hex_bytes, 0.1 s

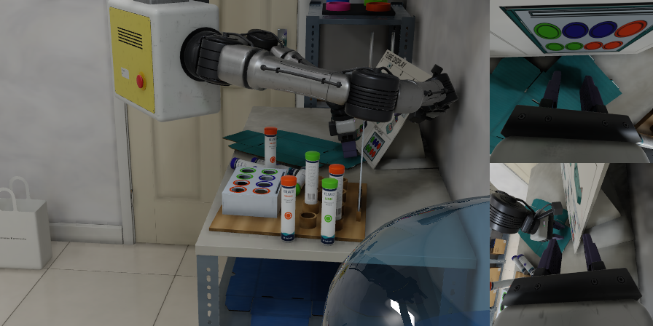R 435 490 1773, -23 52 82, 94 35 4, 39. L 305 638 1887, 20 98 0, -10 2 -99, 35. Base. Camera 1528, 0 34 94, 100 0 0

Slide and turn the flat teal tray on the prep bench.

80080080080080080097181284581482383F727A15800800800
